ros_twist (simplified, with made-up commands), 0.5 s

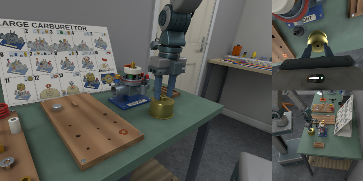R 397 -226 52, 0 0 -100, -46 -89 0, 42. Camera 236 237 243, 46 -81 -36, -85 -52 7

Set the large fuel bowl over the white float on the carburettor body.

twist: {linear: {x: 0.000, y: 0.000, z: -0.007}, angular: {x: 0.00, y: 0.00, z: 0.00}}
gripper: {position: 0.042}
